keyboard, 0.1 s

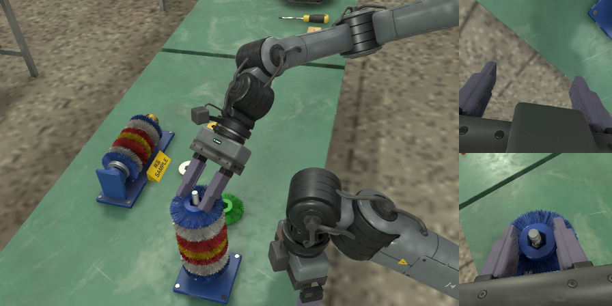R -100 599 542, -52 60 -61, -76 0 65, 44. L 61 661 391, -12 99 -3, -23 0 97, 94. Base. Camera 850, -4 67 74, 100 6 0

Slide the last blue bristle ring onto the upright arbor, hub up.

R> f6 x12
